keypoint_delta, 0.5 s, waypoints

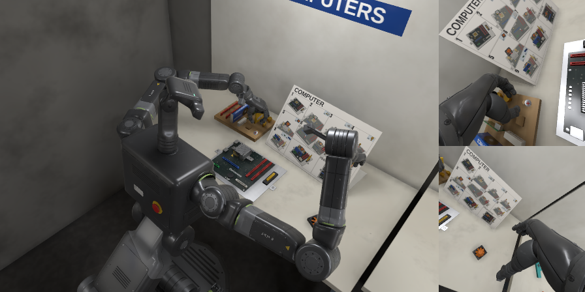R 367 776 707, 0 100 0, 69 0 72, 96, tips 15 -12 123, 21 106 124, 4 106 125, -13 107 122, -28 104 102. L 181 1020 1236, -2 100 0, -100 -2 0, 26, tips 16 -28 123, 23 -69 125, 7 -69 124, -10 -40 65, -21 -39 59. Base. Camera 1110, 0 69 72, 100 -1 0

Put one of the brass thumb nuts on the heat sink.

R499500500500499500500499500 L537512534495500511509500489t499505501i501496501m500496501r500500500l500500501 B500500500
